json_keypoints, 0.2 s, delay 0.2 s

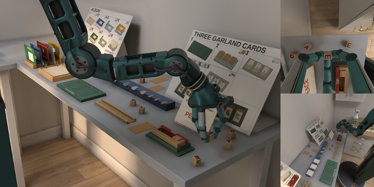R 458 -294 909, 5 -19 -98, -91 39 -12, 13, tips 0 -16 152, 17 10 152, -7 4 147. Base. Camera -149 -966 1406, 45 81 -38, 87 -49 0
{"arm": {"points": [451.3, -271.5, 1027.0, 472.6, -300.4, 911.3, 442.8, -287.8, 907.3], "thumb": [0.0, -16.2, 152.2], "index": [17.2, 9.9, 152.1], "middle": [-6.7, 3.9, 146.7]}, "base": [0.0, 0.0, 0.000]}

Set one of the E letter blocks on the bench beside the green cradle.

{"arm": {"points": [451.1, -270.6, 992.4, 467.8, -299.8, 876.8, 449.5, -292.2, 873.9], "thumb": [1.0, -6.3, 147.9], "index": [8.1, -1.1, 145.9], "middle": [-6.2, 3.2, 146.6]}}
